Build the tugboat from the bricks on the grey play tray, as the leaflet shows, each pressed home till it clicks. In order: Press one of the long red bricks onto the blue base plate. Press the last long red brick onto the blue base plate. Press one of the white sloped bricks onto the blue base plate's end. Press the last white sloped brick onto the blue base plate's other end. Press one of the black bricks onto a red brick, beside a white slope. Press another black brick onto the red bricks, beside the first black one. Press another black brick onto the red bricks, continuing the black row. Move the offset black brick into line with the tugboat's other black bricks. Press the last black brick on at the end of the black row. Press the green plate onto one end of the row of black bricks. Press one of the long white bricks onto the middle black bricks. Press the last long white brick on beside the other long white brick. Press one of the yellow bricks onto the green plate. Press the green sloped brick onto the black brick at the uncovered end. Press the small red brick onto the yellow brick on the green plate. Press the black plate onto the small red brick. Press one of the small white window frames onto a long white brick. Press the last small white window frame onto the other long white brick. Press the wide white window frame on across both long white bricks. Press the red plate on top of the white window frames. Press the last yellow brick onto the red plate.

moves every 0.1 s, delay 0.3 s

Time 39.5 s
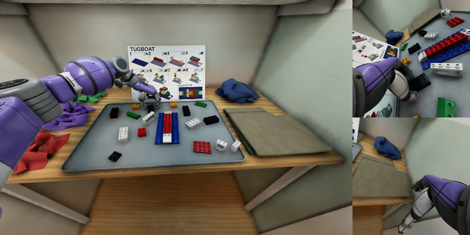C540 R614556287500600500547500588096t515488623i521606624m504606625r487607622e622532196 L468591374500600500403500476034t515478624i524429626m506428626r490460566e417542303 E521539

L500499500t501486496i499507498m500507497r500500499
L500491500t503469489i498513495m499513494r500500497
L501481498500498500500t505458481i497518492m499519491
L505471490500491500500t505460482i498519493m499518492r500500497
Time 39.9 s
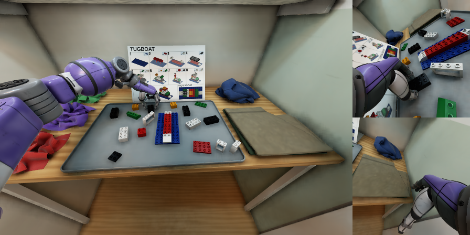C540 R614556287500600500547500588096t515488623i521606624m504606625r487607622e622532196 L468591374500600500403500476029t515477625i524434626m506432626r490460566e417542303 E521539

L510466482500484500500i498521493m499519492r500500497
L513470473500477501500
L516480469500473500500r500500497
L519488466500471499500e478488483
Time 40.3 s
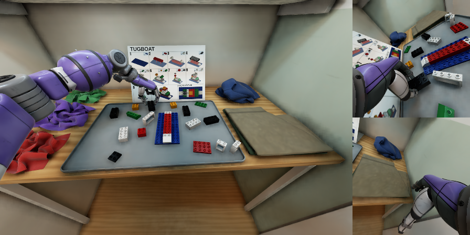C540 R614556287500600500547500588096t515488623i521606624m504606625r487607622e622532196 L469582371500600500405500468025t515473624i524433625m506433625r490460562e414539302 E521539

L520493466499471499500m499520491r500499497
L519497465499471499500
L519500466499471500500
L519502467500471500500r500499499
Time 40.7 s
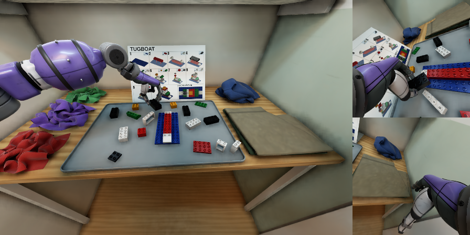C540 R614556287500600500547500588096t515488623i521606624m504606625r487607622e622532196 L476574358499600501424500435025t515473624i524433625m506433625r490460559e403533294 E521539

L519504467500471499500
L519507467499471499500
L517508469499472500500r500499499
L515509473499476500500
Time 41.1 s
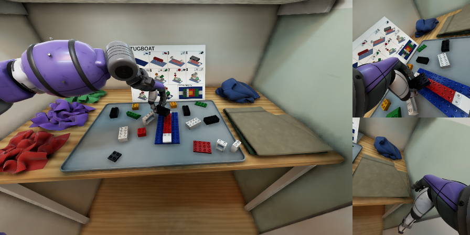C540 R614556287500600500547500588096t515488623i521606624m504606625r487607622e622532196 L484574344499600501457500410025t515473624i524433625m506433625r490459557e403531293 E521539

L513510478500480500500e526498516
L508511485499486500500e519498511
L505510490500492501500
L502507496
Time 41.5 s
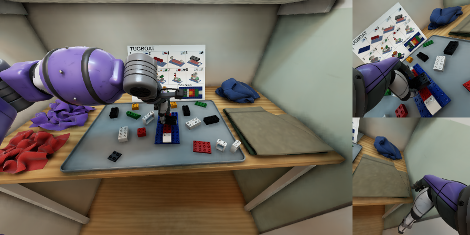C540 R614556287500600500547500588096t515488623i521606624m504606625r487607622e622532196 L490577332500600500492500400025t515473624i524433625m506433625r490457556e411531300 E521539

L501503499500499500500
hold
hold
L500503499500499500500
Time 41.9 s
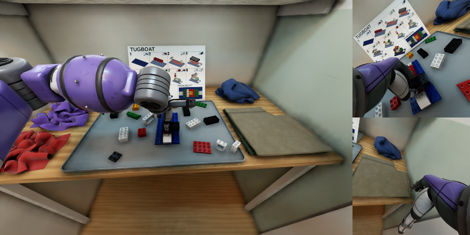C540 R614557287500600500547500588096t515488623i521606624m504606625r487607622e622532196 L492582329500600501503501400025t515473624i524433625m506433625r490457556e417531303 E521539

L499506499501498499500
L499508499
L500506500
hold
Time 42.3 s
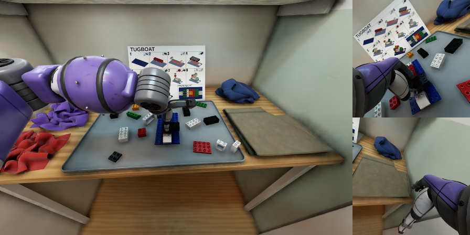C540 R614557287500600500547500588096t515488623i521606624m504606625r487607622e622532196 L492582329500600501504501400025t515473624i524433625m506433625r490457556e417532303 E521539

L500501500
hold
hold
L500504500
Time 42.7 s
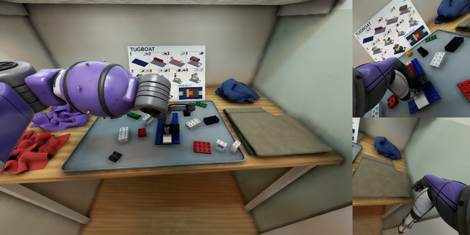C540 R614557287500600500547500588096t515488623i521606624m504606625r487607622e622532196 L492584329501600501505501400025t515473624i524433625m506433625r490457556e417533303 E521539

L500508500
L500512500
L500514500
L500512499
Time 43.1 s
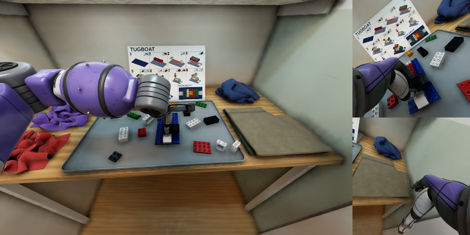C540 R614557287500600500547500588096t515488623i521606624m504606625r487607622e622532196 L492585329501600502505502400025t515473624i524433625m506433625r490457556e417533303 E521539

hold
hold
L500506500t502479494i498510497m500510497
L500500500t501500500i500501500m500501500
L500500500t500501500i500499500m500499500
